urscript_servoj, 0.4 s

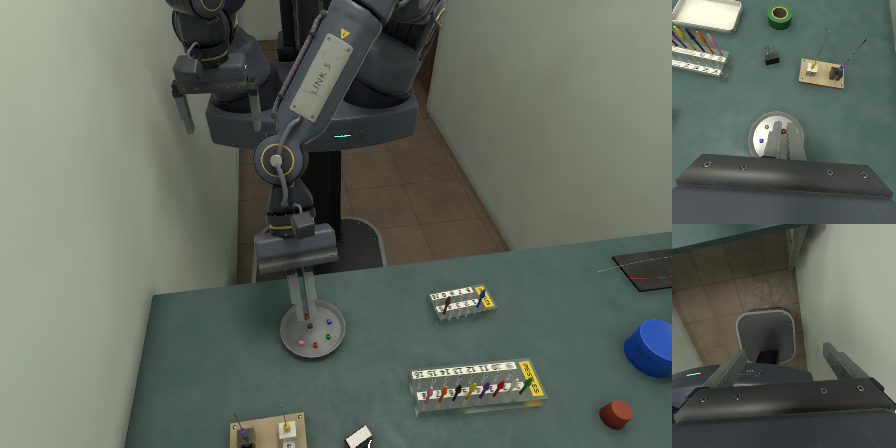R joints 89 -57 79 139 44 58 -39, 260 -165 187, 0 0 -100, 0 -100 0, 110. L joints -28 65 0 85 -81 37 -77, 593 -27 73, 56 9 -83, 17 -99 0, 7. Torso joints 554. Camera 936 -3 599, -70 5 -71, 7 100 0
servoj([1.5455, -0.9989, 1.3850, 2.4279, 0.7677, 1.0195, -0.6823]) # right
rq_move(0) # right
servoj([-0.4889, 1.1367, 0.0011, 1.4839, -1.4139, 0.6371, -1.3512]) # left
rq_move(239) # left
set_torso([0.554])

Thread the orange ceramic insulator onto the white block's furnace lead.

servoj([-0.3950, 1.2318, 0.1391, 1.0524, -1.1878, 0.7975, -1.8148]) # left
rq_move(245) # left
